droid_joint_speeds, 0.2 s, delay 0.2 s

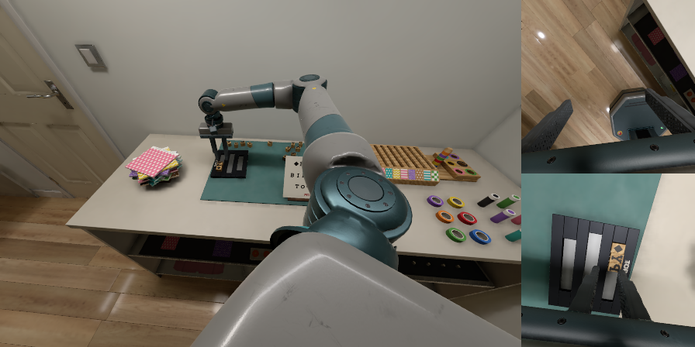R joints 90 63 -98 93 -91 81 84, 603 -471 61, 1 0 -100, 81 58 0, 32. L joints 106 42 -90 104 -76 97 -117, 579 219 262, 0 0 -100, 0 -100 0, 128. Torso joints 663. Base. Head -55 46. Camera 102 -66 589, 40 -57 -72, -82 -57 0

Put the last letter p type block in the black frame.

[-0.04, 0.50, 0.04, 0.08, -0.03, 0.03, -1.05, 0.75, 0.00, 0.00, 0.00, -0.01, 0.00, 0.00, -0.01, 0.00, 0.000, 0.000, 0.000, 0.00, 0.00, 0.00]
